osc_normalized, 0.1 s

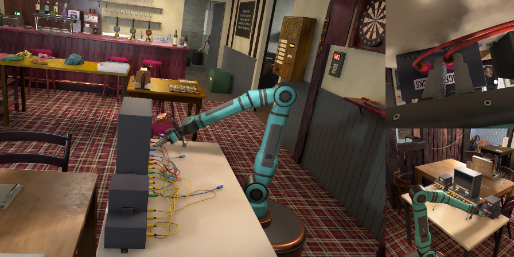R 637 -211 45, 80 -12 -58, 15 99 0, 12. Camera 1056 1527 767, -32 -89 -32, -95 30 12

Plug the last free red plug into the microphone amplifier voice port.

[0.022, -0.004, 0.002, 0.000, 0.000, 0.000, 1.00]
